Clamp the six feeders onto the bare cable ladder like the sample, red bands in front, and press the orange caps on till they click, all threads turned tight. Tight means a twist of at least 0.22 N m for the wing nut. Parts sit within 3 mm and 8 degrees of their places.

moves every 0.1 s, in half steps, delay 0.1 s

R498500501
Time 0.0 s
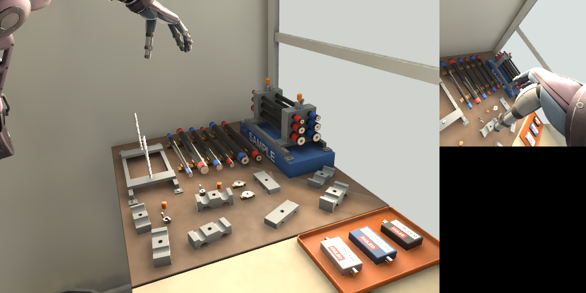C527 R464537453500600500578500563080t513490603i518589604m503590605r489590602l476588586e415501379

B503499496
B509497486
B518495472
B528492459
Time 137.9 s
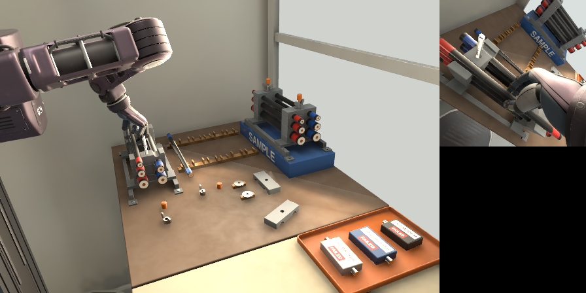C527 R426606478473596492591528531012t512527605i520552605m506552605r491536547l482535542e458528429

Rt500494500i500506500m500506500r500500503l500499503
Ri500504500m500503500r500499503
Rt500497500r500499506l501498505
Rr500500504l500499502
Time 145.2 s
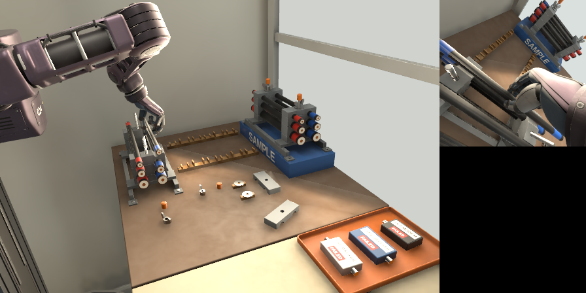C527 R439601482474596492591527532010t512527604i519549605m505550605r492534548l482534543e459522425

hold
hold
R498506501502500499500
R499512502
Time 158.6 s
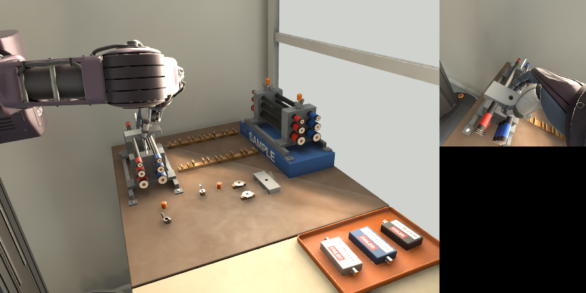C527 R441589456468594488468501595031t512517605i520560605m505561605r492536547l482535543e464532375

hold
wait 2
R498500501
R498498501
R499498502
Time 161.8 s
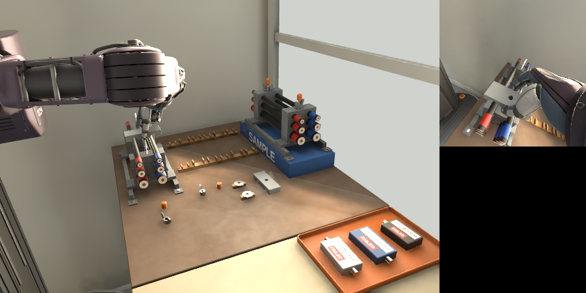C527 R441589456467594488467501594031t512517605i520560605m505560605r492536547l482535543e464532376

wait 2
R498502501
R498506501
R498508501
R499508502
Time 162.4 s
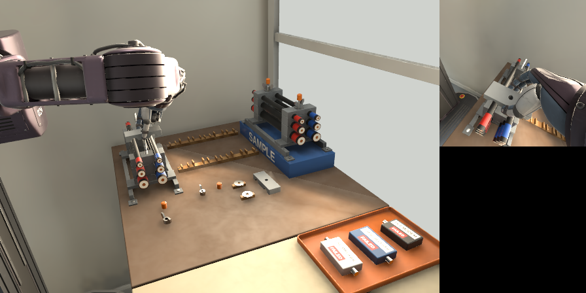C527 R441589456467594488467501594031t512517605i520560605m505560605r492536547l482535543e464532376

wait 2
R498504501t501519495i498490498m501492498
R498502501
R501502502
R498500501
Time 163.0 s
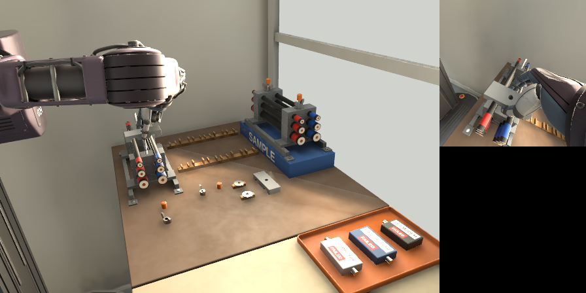C527 R441589456467594488467501594031t512517605i519560605m506560605r492536547l482535543e464533376

R496500499
hold
R496500501
R495498506
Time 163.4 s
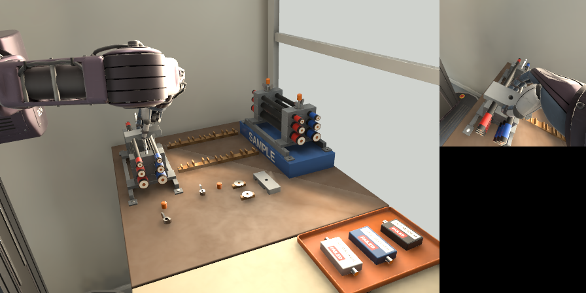C527 R441589456467594488467501594031t512517604i519560606m507560605r492536547l482535543e464533376

R497500503
R499504502
R498506501
R498506501
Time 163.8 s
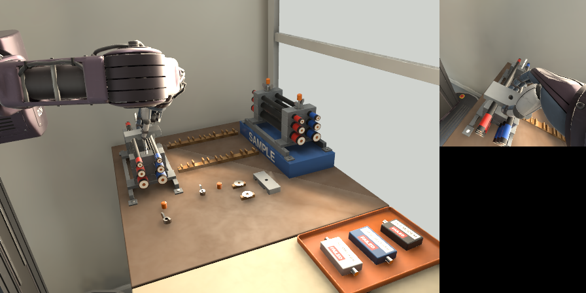C527 R440589456467594488467501594031t512517604i519560606m507561605r492536547l482535543e464533376

hold
R500502500
R498504501
R499504502
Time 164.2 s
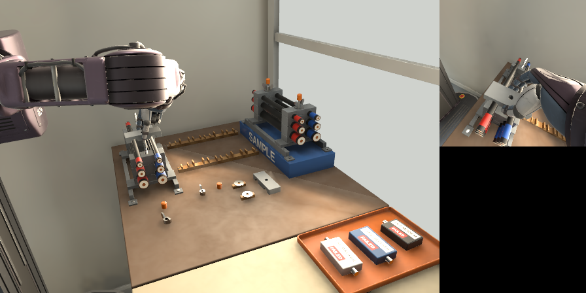C527 R440590456467594488467501594031t512517604i519560606m507561605r492536547l482535543e464533376

R499506502
R499506502
R498506501
R498506501
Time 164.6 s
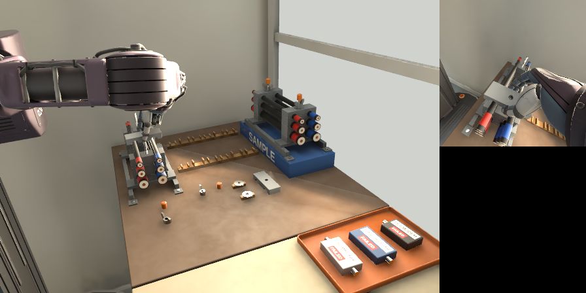C527 R440591456467594488467501594031t512517604i519560606m507561605r492536547l482535543e464534376

R498506501
R498506501
R498506501
R498506501t503519496m499491497
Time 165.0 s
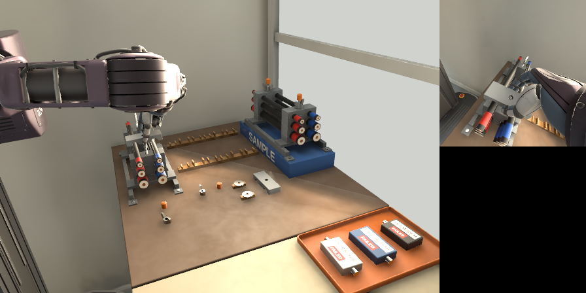C527 R440593456467594488467501594031t512517604i519560606m507561605r492536547l482535543e464535377

R498506501
R498506501
R496508501
R496506501
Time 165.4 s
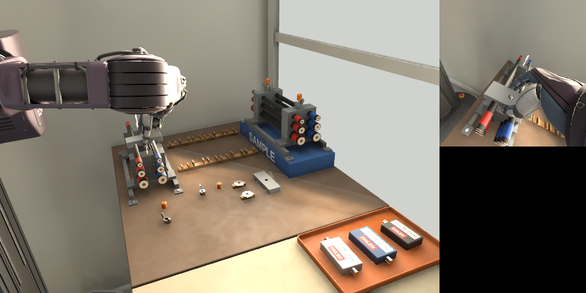C527 R441594456467594488467501594031t512517605i519560606m506561605r492536547l482535543e464535377

R498506501
R498506501
R499506502
R499506502
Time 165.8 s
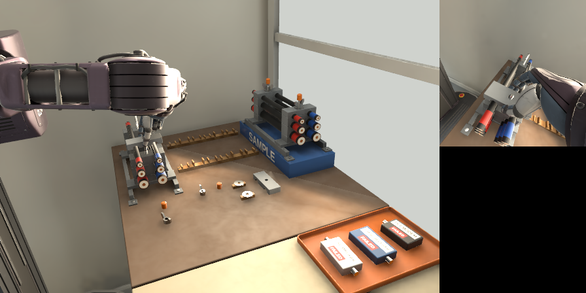C527 R440595456467594488467501594031t512517605i519560606m506561605r492536547l482535543e464536377

R498506501
R496506501
R496506501
R498506501
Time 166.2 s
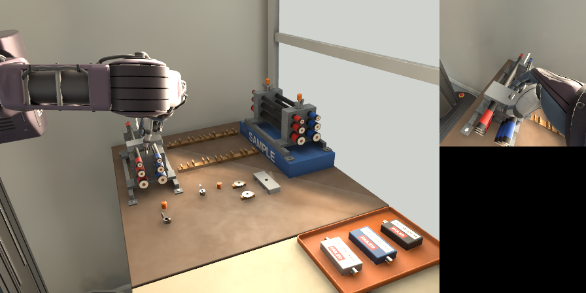C527 R440597456467594488467501594031t513517605i519560606m506561605r492536547l482535543e464537377

R498506501
R499506502
R499506502
R498506501
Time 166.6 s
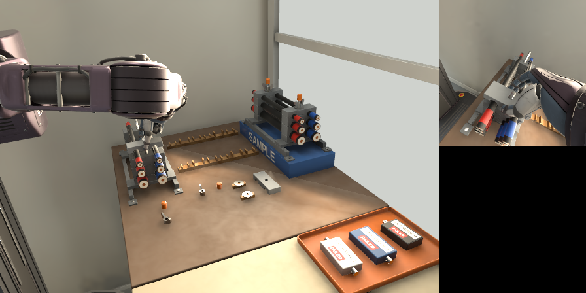C527 R440598456467594488467501594031t513517605i519560606m506561605r492536547l482535543e464538377

R498506501
R498506501
R498508501
R496506501
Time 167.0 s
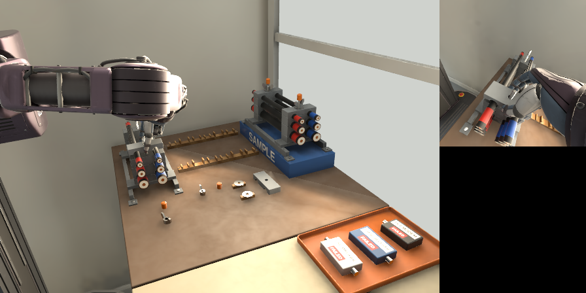C527 R440599456467594488467501594031t513517605i519560606m506561605r492536547l482535543e464539377

R496506501
R499506502
R499506502
R499506502
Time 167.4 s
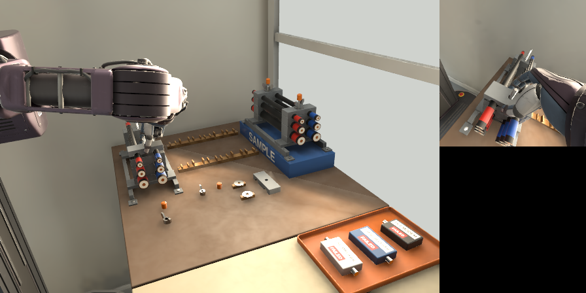C527 R440601456467594488467501594031t513517605i519560606m506561605r492536547l482535543e464539378

R498506501
R498506501
R498506501
R496506501
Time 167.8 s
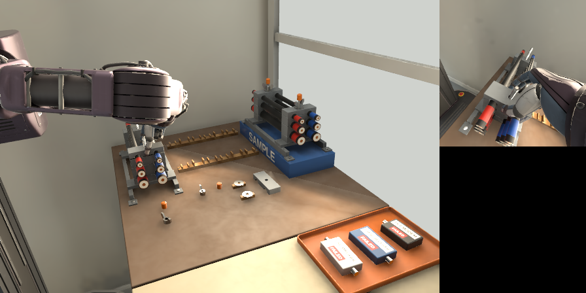C527 R440602456467594488467501594031t513517605i519560606m506561605r492536547l482535543e464540378

R496506501
R498506501
R498508501
Rt501519495i500490498m499492497
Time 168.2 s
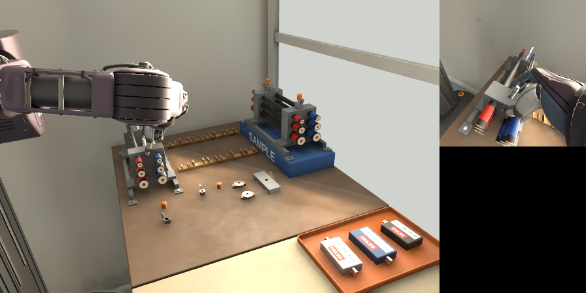C527 R440603456467594488467501594031t513517605i519560606m506560605r492536547l482535543e464541378

R498508501
hold
hold
R498506501
hold
R499500502
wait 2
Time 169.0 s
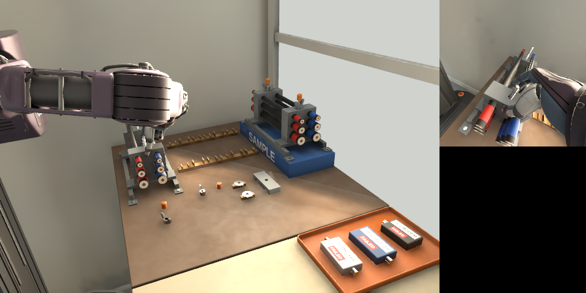C527 R440603456467594488467501594031t513517604i520560606m506560604r492536547l482535543e464541378

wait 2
R498494501
R498488501
R498482501
R498480501
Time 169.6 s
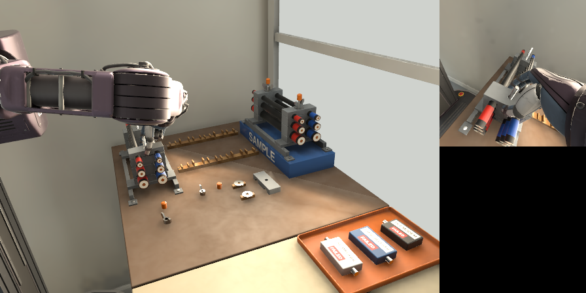C527 R441602456467594488467501594031t512517604i520560606m506560604r492536547l482535543e464541378

R498480501
R499480502
R499480502
R498480501
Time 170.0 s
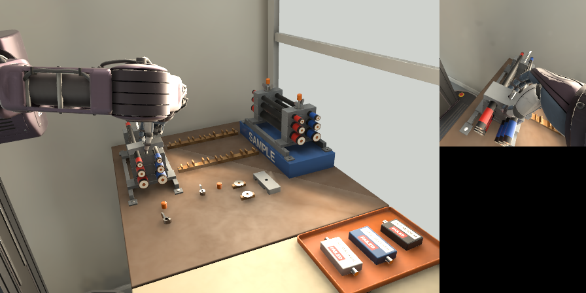C527 R441598456467594488467501594031t512517604i520560606m506561604r492536547l482535543e464539377

R498480501
R498480501
R498482501
R498482501
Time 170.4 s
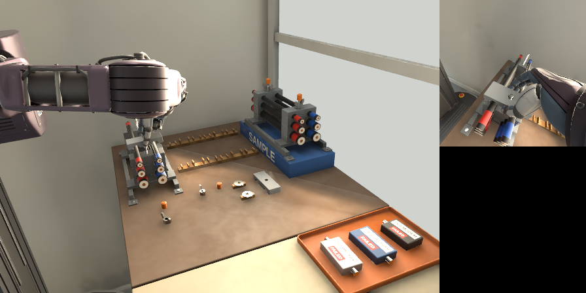C527 R441594456467594488467501594031t512517604i520560606m506561604r492536547l482535543e464537377

R498480501
R498480501
R496480501
R498482501
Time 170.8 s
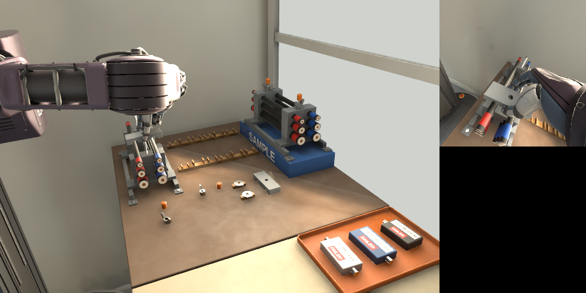C527 R441591456467594488467501594031t512517604i520560606m506561604r492536547l482535543e464535376

R498488501
hold
hold
hold
R499502502499502504500e500496500
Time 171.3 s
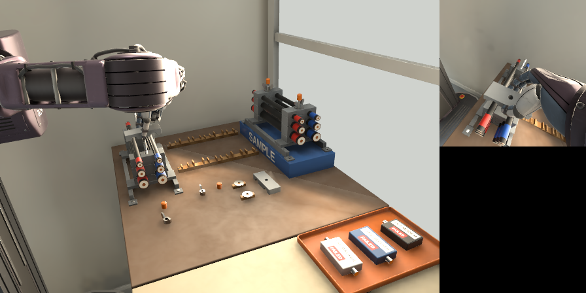C527 R441588456467594488467501594031t512517604i520560606m506561604r492536547l482535543e464534376

R499502502498504507500e501498502
hold
hold
R498500501
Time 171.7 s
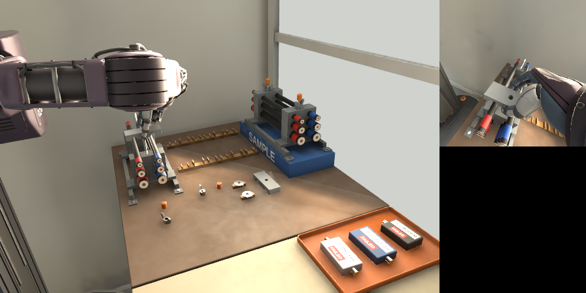C527 R441589456464592488469501595031t512517604i520560606m506561604r492536547l482535543e464534376

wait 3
R496502501
R496506501
R498508501
R498508501
R498506501t503519495i498489497m499492498
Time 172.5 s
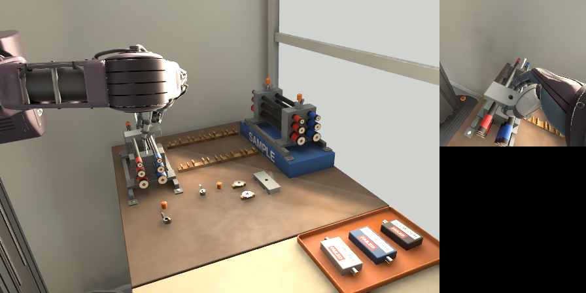C527 R440589456464592488469500595031t512517604i520560606m506561604r492536547l482535543e464534376

R498506501
R498506501
R498506501
R498506501
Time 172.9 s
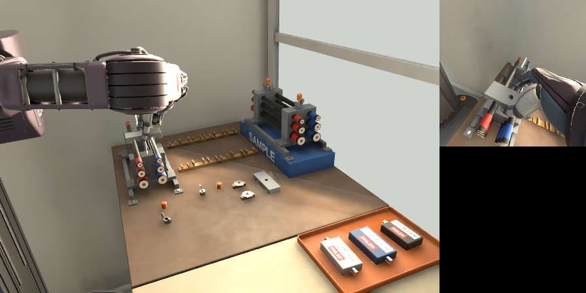C527 R441591456464592488469500595031t513517604i519561606m505561605r492536547l482535543e464535376

R498506501
R498506501
R498506501
R498506501
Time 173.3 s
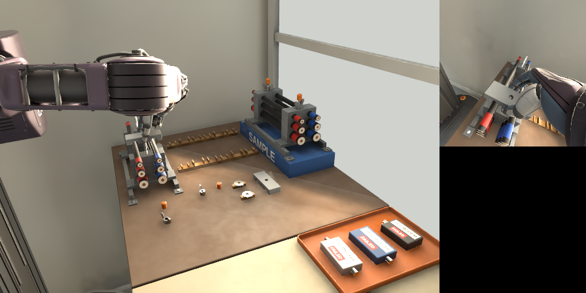C527 R441592456464592488469501595031t513517604i519561606m505561605r492536547l482535543e464536376

R498506501
R498506501
R498506501
R499506502t501518496m500491498
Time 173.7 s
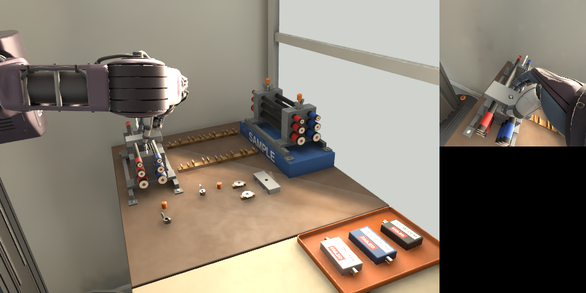C527 R441593456464592488469501595031t513518604i519561606m505561605r492536547l482535543e464537376

R499506502
R498506501
R498506501
R498506501
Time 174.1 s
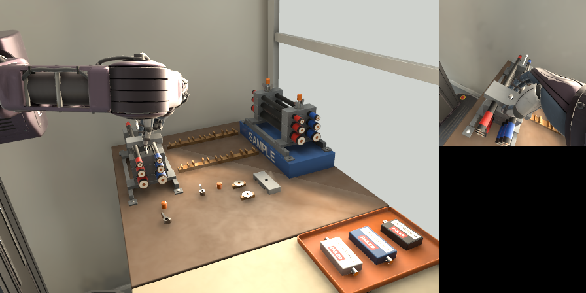C527 R441595456464592488469501595031t512517604i519560605m505561605r492536547l482535543e464538377

R498506501
R498506501
R498506501
R498506501
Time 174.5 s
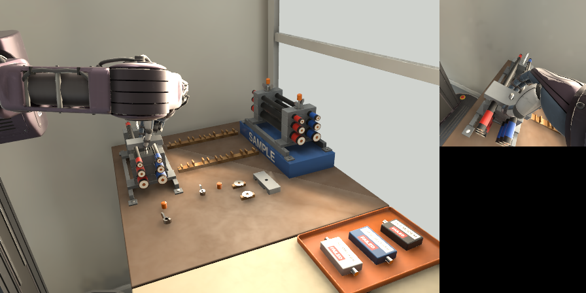C527 R441596456464592488469500595031t512517604i519560605m505561605r492536547l482535543e464538377

R498506501
R498506501
R498506501
R498506501
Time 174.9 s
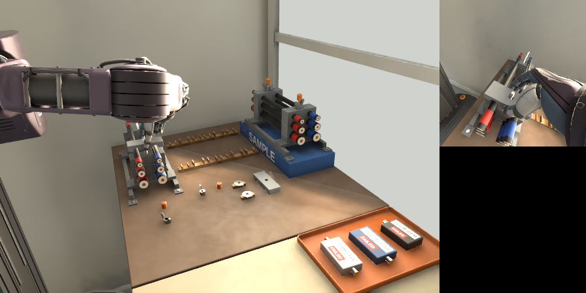C527 R441597456464592488469500595031t512517604i519560605m505561605r492536547l482535543e464539377

R498506501
R498506501
R498506501
R498506501
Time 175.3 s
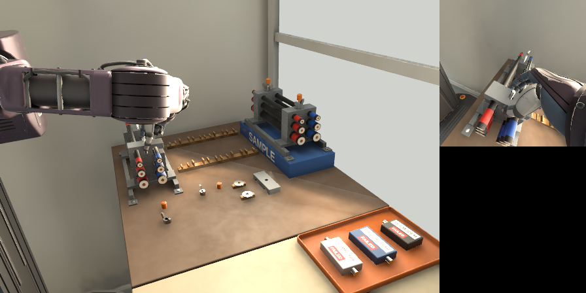C527 R441599456464592488469500595031t512517604i519560605m505561605r492536547l482535543e464540377

R498506501
R498506501
R498506501
R498506501
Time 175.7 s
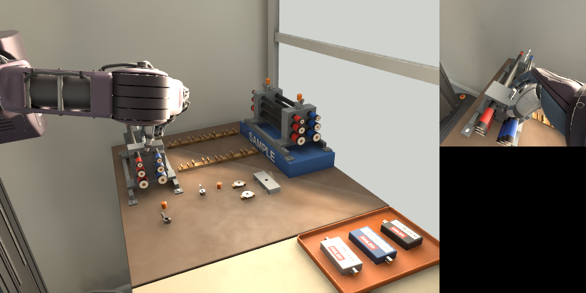C527 R441600456464592488469500595031t512517604i519560605m505561605r492536547l482535543e464541377

R498506501
R498506501
R498506501
R498506501
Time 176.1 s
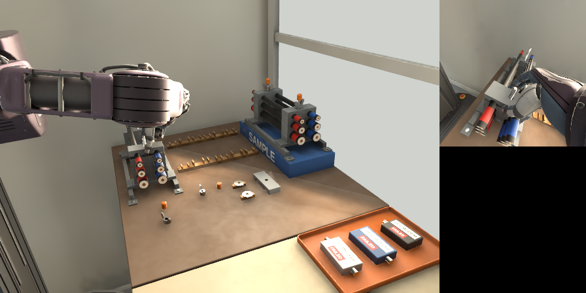C527 R441601456464592488469501595031t512517604i519560605m505561605r492536547l482535543e464541377

R498506501
R498506501
R498506501
R498506501
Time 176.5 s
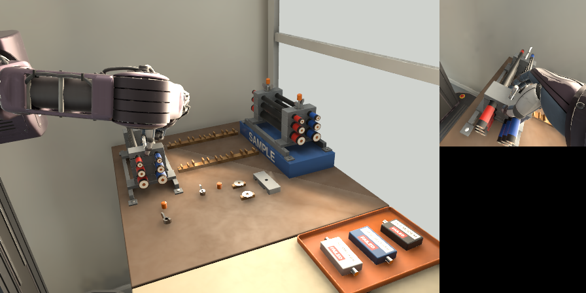C527 R441602456464592488469500595031t512517604i519560605m505561605r492536547l482535543e464542377

R498506501
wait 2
R498504501
R498502501
R500500500
hold
R496498499
R496500499
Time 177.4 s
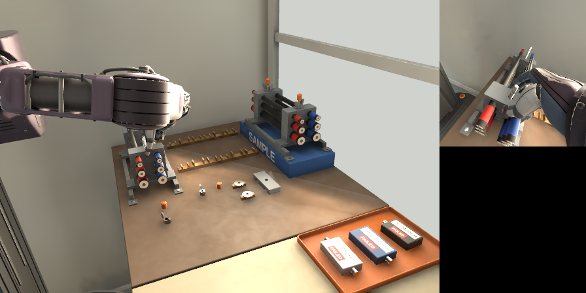C527 R441603456464592488469500595031t512517604i519560605m505561605r492536547l482535543e464542377

R498502499
R500504500
R498504499
R498506499
R498506501
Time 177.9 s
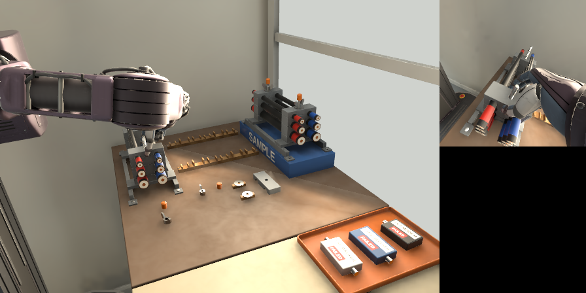C527 R440603456464592488469500595031t512517604i519560605m505561605r492536547l482535543e464543377

R498504501
R498500501
R497502503
R499500502
R501498504
R501500504
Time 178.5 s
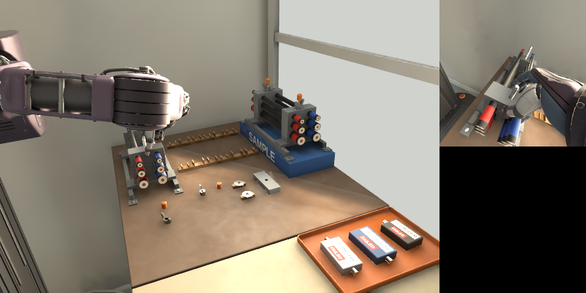C527 R440603456464592488469500595031t512517605i519560605m505561605r492536547l482535543e464543377

hold
R500498500t500519495i500490498
R500500500
R501502502
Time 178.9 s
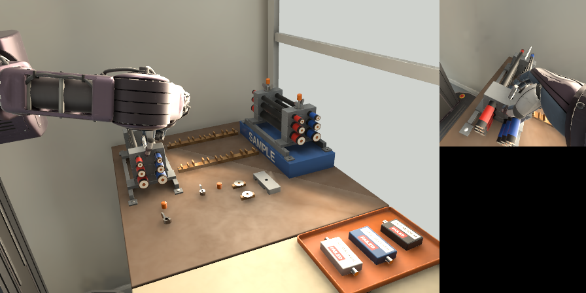C527 R441603456464592488469501595031t512517605i519560605m505560605r492536547l482535543e464543378

R501506502
hold
R499506502
R501506502
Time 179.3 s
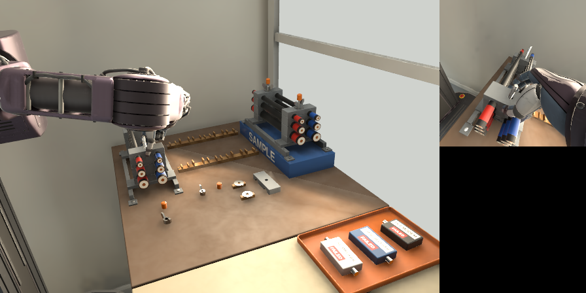C527 R441603456464592488469500595031t512517604i521560605m505561605r492536547l482535543e464543378

R502502499
R498502499
hold
R498504501
R498506501
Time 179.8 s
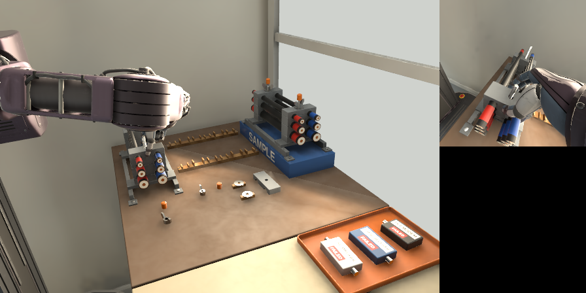C527 R441603456464592488469500595031t512517604i521560606m505561605r492536547l482535543e464543377

Rt502518496i498489498m500491497
hold
R497504497
R496502495
hold
R494500495
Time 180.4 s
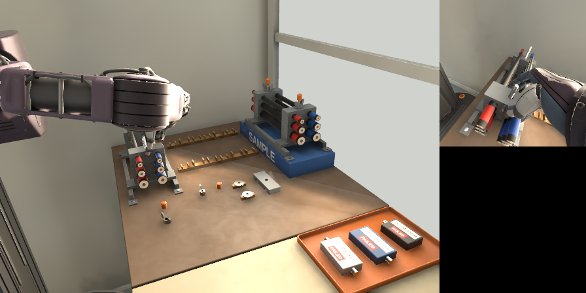C527 R441603456464592488469500595031t512517604i520561606m506561605r492536547l482535543e464543377

R496502499
R496504499
R496506501
hold
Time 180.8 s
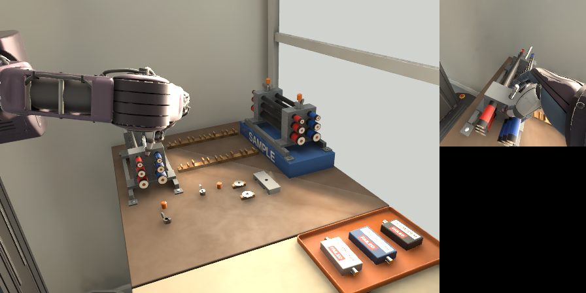C527 R440603456464592488469500595031t512517604i520560606m506561605r492536547l482535543e464543377

hold
R496506499
R494502500
hold
R494502500
R492500502
R495502504
